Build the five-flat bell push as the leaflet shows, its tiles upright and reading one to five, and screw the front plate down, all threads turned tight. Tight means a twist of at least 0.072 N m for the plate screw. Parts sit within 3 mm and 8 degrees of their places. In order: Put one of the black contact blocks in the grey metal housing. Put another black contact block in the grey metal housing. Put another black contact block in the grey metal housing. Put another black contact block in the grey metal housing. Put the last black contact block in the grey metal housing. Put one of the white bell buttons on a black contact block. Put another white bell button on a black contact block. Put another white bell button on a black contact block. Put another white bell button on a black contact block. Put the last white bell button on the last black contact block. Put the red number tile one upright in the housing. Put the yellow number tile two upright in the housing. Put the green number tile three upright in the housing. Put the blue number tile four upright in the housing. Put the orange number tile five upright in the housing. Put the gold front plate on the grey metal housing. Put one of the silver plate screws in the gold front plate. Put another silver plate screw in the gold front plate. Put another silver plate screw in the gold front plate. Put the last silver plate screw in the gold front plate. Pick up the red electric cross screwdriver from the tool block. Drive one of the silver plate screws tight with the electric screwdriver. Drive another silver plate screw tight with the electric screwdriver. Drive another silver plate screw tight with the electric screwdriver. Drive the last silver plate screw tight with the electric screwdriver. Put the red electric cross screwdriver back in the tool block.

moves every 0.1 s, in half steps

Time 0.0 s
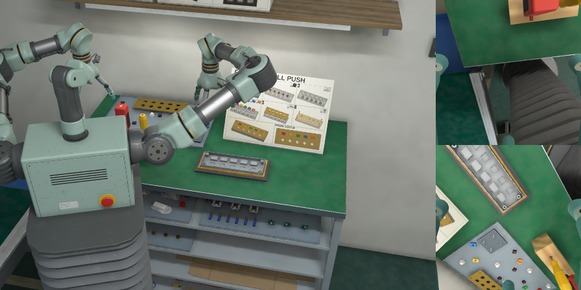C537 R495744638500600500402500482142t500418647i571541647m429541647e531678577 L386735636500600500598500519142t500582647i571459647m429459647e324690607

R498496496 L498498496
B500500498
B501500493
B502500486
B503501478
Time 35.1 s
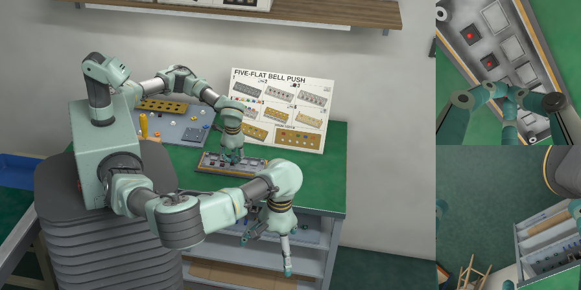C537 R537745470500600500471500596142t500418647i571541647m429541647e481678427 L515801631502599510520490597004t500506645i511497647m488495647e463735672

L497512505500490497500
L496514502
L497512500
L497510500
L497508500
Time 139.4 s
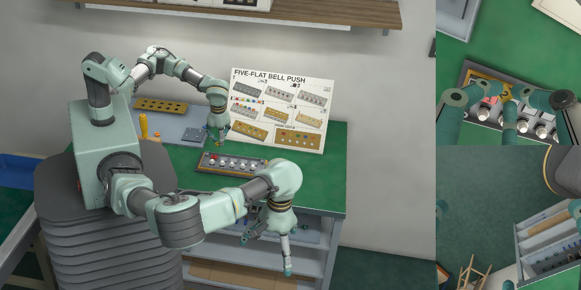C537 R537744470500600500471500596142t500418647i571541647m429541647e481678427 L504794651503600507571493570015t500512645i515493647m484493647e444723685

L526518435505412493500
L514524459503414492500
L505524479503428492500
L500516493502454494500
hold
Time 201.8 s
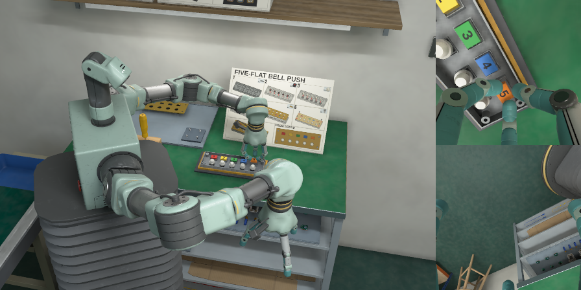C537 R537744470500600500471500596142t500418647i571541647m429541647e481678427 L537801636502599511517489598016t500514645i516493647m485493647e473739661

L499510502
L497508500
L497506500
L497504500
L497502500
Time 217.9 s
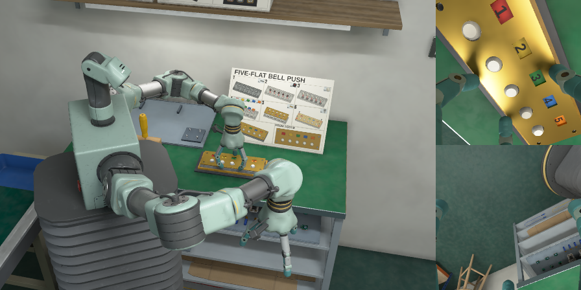C537 R537744470500600500471500596142t500418647i571541647m429541647e481678427 L515803630501600499521501598090t500560647i542472648m458473648e459741673

L497502500499500502500t500508500i517494499m483493499
Lt500506500i506498499m494498499
Lt500504500
Li499500500
Lt500503499
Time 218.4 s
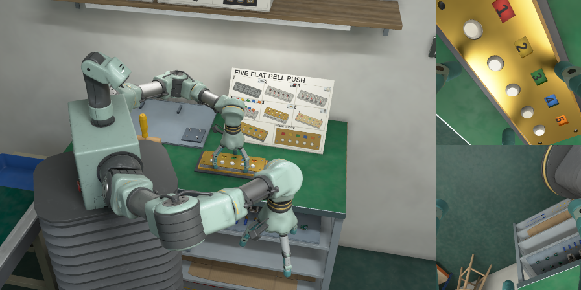C537 R537745469500600500471500596142t500418647i571541647m429541647e481678427 L515803629500600499521501598117t500567647i558467646m443467646e459741673

L498500503
L498498503
L498492503
L497482500t500499500
L496472502t500498501i495503500m506503500
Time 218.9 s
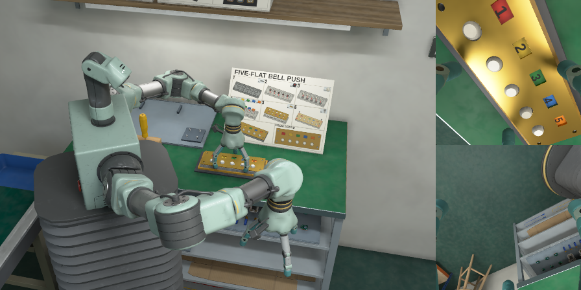C537 R537744470500600500471500596142t500418647i571541647m429541647e481678427 L515802630500600498521502598118t500569646i557467647m443467646e459741673

L491460509t500498501i490506500m511506500
L482454522i490506500m511506500
L466460545i490506500m511506500
L452470564i490506500m511506500
L439484579i490506500m511506500
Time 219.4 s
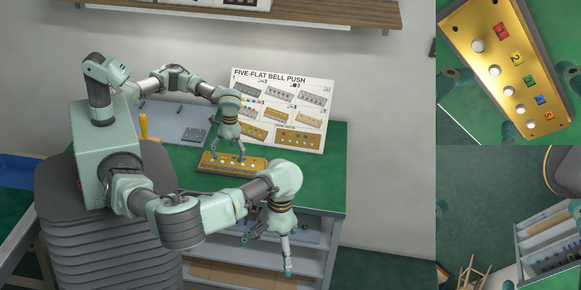C537 R537745469500600500471500596142t500418647i571541647m429541647e481678427 L511795635500600498521502598095t500567647i544475647m458475646e454736678

L433490588i490506500m510506500
L431496591i490506500m510506500
L431498591502500501500i490506500m510506500
L431498591i490506500m510506500
L432498589i490506500m510506500
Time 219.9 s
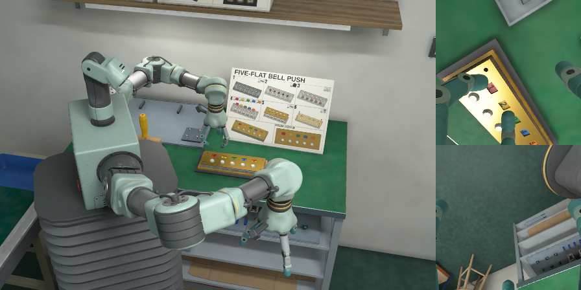C537 R537744470500600500471500596142t500418647i571541647m429541647e481678427 L498794653500600499521501598072t500567647i529483647m473484647e436733687

L432498589i490506500m510506500
L432500589i489506500m510506500
L433502588t500488500i497502499m503502499
L437510583503500500500t500491500i499500500m500501500
L447522568t500486500i497502500m502501500
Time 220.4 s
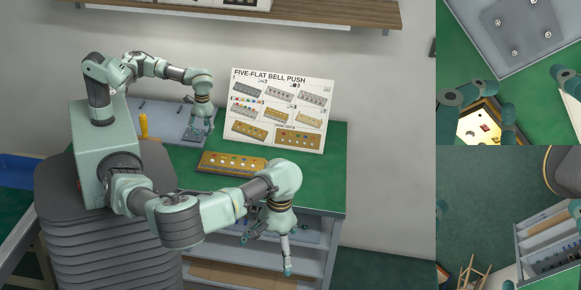C537 R537744470500600500471500596142t500418647i571541647m429541647e481678427 L485795671500600499521501598051t500559647i519489646m483490646e417730691

L460532550t500486500
L476538530t500487500
L488534514t500488500
L495522504t500488500
Lt500488500
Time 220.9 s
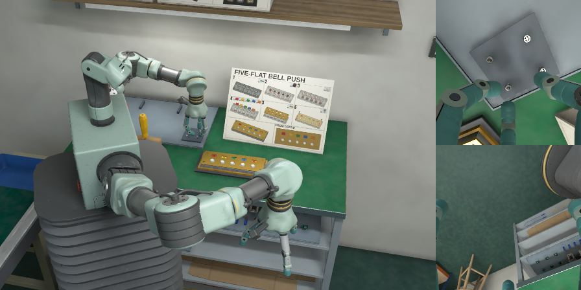C537 R537744470500600500471500596142t500418647i571541647m429541647e481678427 L480802678500600500521500598034t500540647i515491647m485491647e412731692

L498502499t500487500
Lt500487500
Lt500487500
Lt500497498i496502498m504503498
Lt500492496i488507494m512507494
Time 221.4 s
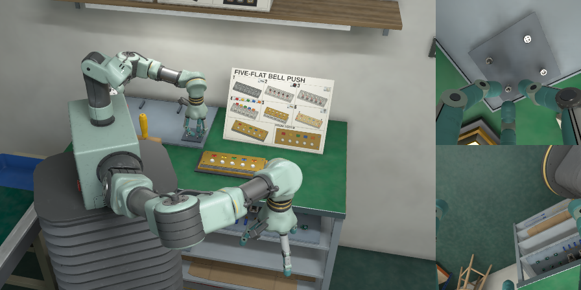C537 R537744470500600500471500596142t500418647i571541647m429541647e481678427 L480802678500600500521500598020t500521647i514492646m486492646e412731692

Lt500496500i501500500m499500500
L500498497t500494499i496502498m504502498
Lt500491497i491505495m509505495
Lt500502501i504498502m496498502
Lt500503503i507496504m493496504
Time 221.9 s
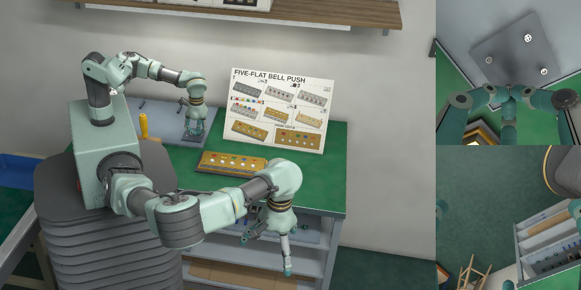C537 R537744470500600500471500596142t500418647i571541647m429541647e481678427 L480802678500600500521500598003t500513644i507497643m493497643e412731692

Lt500504503
hold
hold
L497504500i501499500m499499500
L497512500
L497518500
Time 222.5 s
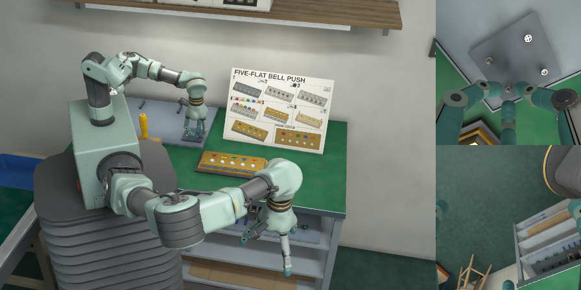C537 R537744470500600500471500596142t500418647i571541647m429541647e481678427 L480803678500600500521500598017t500517647i514492647m486492647e412731692

L498518499t500498500i499501500m501501500
L498512499t500495500i496502500m504502500
L498508499t500495500
Lt500495500i496503500m504502500
Lt500495500i496503500m504503500
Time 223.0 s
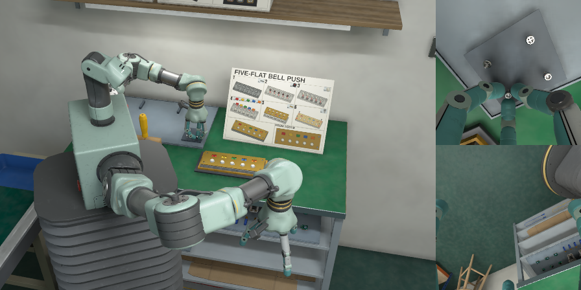C537 R537744470500600500471500596142t500418647i571541647m429541647e481678427 L480806678500600500521500598009t500512647i511494647m489494647e412732691

Lt500495500i496503500m504503500
Lt500499499i498501499m502501499
Lt500496497i494503496m506503496
Lt500493496i491505494m509505494
hold
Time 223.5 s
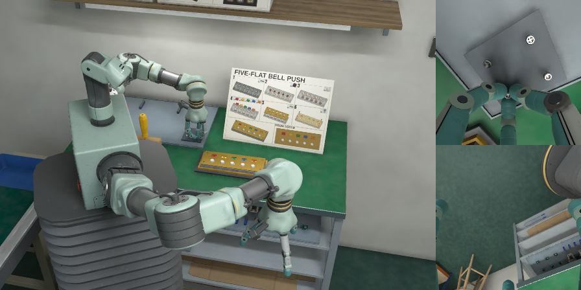C537 R537744470500600500471500596142t500418647i571541647m429541647e481678427 L480806678500600500521500598004t500510646i509495646m491495646e412732691

Lt500494497i492504496m507504496
L498498499
L498494499
L498488499
L498480499
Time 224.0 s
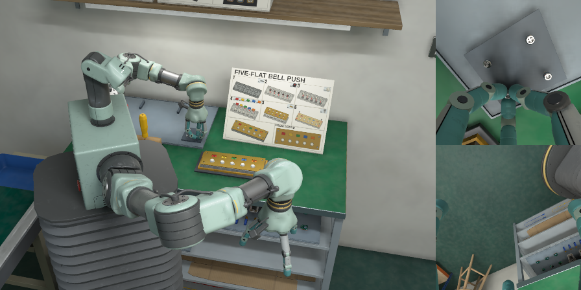C537 R537744470500600500471500596142t500418647i571541647m429541647e481678427 L480806678500600500521500598004t500509646i509495646m491495646e412732691

L498462496
L500442490
L505436462
L511442425
L517460392500502500500
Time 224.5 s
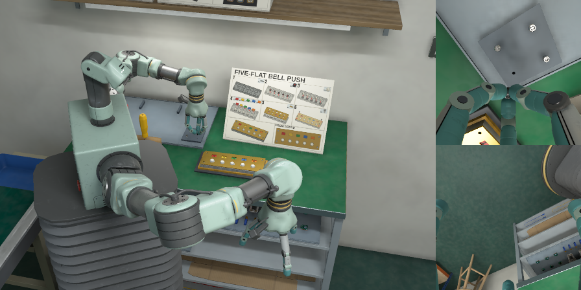C537 R537744470500600500471500596142t500418647i571541647m429541647e481678427 L481796673500600500521500598004t500509646i509495646m491495646e413730692

L520478375
L521490366e584516486
L521496366
L519500372
L516502384
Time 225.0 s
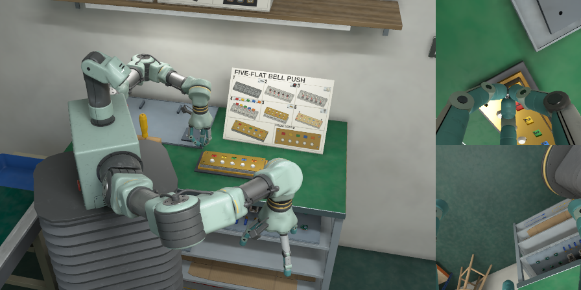C537 R537744470500600500471500596142t500418647i571541647m429541647e481678427 L485794647500600500522500598004t500509646i509495646m491495646e429733689

L513512409
L509520435
L504520463
hold
hold
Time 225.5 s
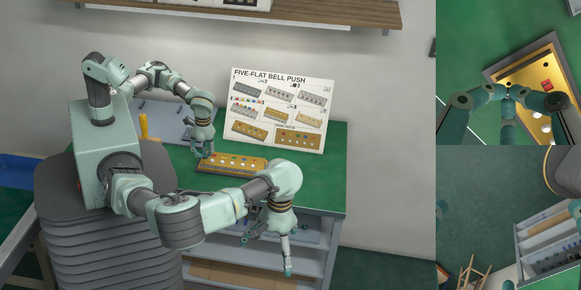C537 R537745470500600500471500596142t500418647i571541647m429541647e481678427 L487797634500600500522500598004t500509646i509495646m491495646e439738685

L498500499
hold
hold
L497500500
L499504502
L499508502
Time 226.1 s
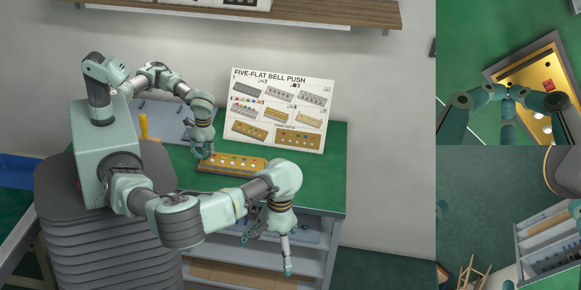C537 R537744470500600500471500596142t500418647i571541647m429541647e481678427 L488798633500600500522500598004t500509646i509495646m491495646e439738684

L500510503
L499510502
L499508502
L497506500
L497504500
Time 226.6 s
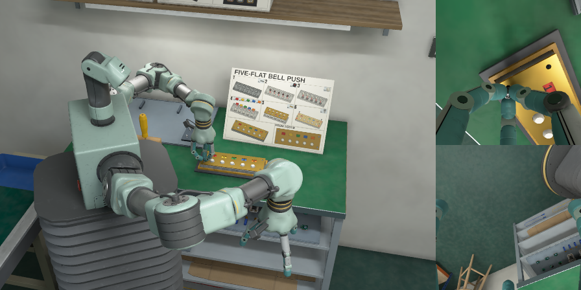C537 R537744470500600500471500596142t500418647i571541647m429541647e481678427 L488800634500600500522500598004t500509646i509495646m491495646e439739684

L497504500
hold
L497502500
L497502500
L497504500
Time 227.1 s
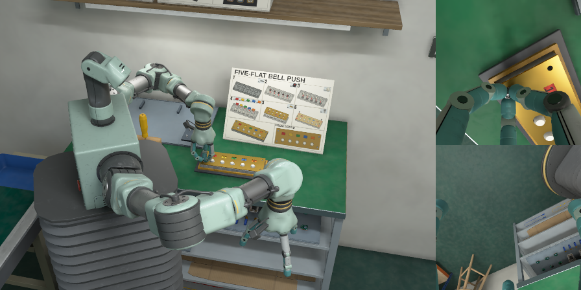C537 R537744470500600500471500596142t500418647i571541647m429541647e481678427 L488801634500600500522500598004t500509646i509495646m491495646e439740684

hold
L499504502
hold
L498502499i493505495m508504496
hold
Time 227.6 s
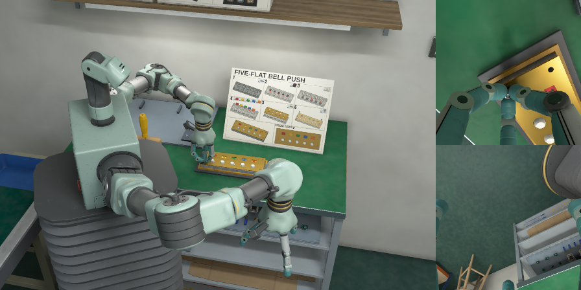C537 R537744470500600500471500596142t500418647i571541647m429541647e481678427 L488802634500600500522500598004t500509646i509495646m491495646e439740684

L498500499
hold
hold
hold
Lt500496498i494503497m506504497
